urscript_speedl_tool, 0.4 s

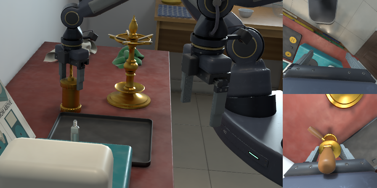R -190 558 1437, 0 100 0, 78 0 -63, 69. L 145 375 873, 0 100 0, 39 0 -92, 110. Base. Camera 656, 3 37 93, 100 -7 0

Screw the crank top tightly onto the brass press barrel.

speedl(in_tool([0.000, 0.003, 0.005, 0.00, 0.00, 2.00]), a=5) # right
rq_move(119) # right
speedl(in_tool([0.000, 0.001, 0.000, 0.00, 0.00, 0.00]), a=5) # left
rq_move(0) # left
set_base([0.000, 0.000, 0.000])
